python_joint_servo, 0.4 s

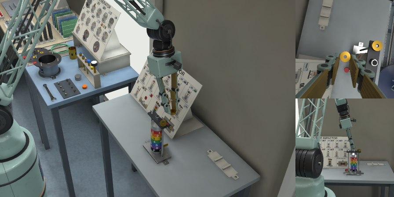R joints 11 27 112 -24 39 -85, 700 -214 1078, 2 -26 -97, -100 -5 0, 26. Torso joints 152. Camera 6 -1200 2047, 40 68 -61, 86 -51 0
arm.servo_j([0.189, 0.478, 1.963, -0.412, 0.676, -1.491])
arm.gripper.move(0.026)
torso.move(0.152)

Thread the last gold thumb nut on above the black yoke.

arm.servo_j([0.179, 0.417, 2.031, -0.395, 0.596, -1.802])
arm.gripper.move(0.020)
